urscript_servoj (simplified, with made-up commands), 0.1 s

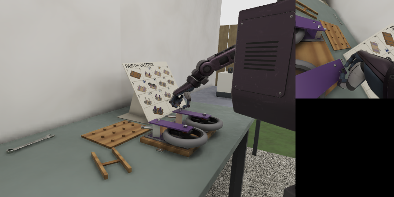R joints 104 37 -125 104 90 -26 9, 502 -49 80, 0 0 -100, 53 85 -1, 10, tips 14 23 91, 14 56 91, 5 36 62, -8 35 54, -18 33 49. Torso joints 638. Base. Camera -223 436 307, 89 -41 -21, -41 -91 1
servoj([1.8233, 0.6392, -2.1808, 1.8129, 1.5693, -0.4485, 0.1535])
rq_move(222)
set_thumb([0.014, 0.023, 0.091])
set_index([0.014, 0.056, 0.091])
set_middle([0.005, 0.036, 0.062])
set_ring([-0.008, 0.035, 0.054])
set_little([-0.018, 0.033, 0.049])
set_torso([0.638])
set_base([0.000, 0.000, 0.0000])

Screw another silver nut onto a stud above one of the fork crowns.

servoj([1.7189, 0.6640, -2.0360, 1.7133, 1.8920, -0.5729, -0.4033])
set_thumb([0.014, 0.022, 0.091])
set_ring([-0.008, 0.034, 0.055])
set_base([0.000, 0.000, -0.0001])
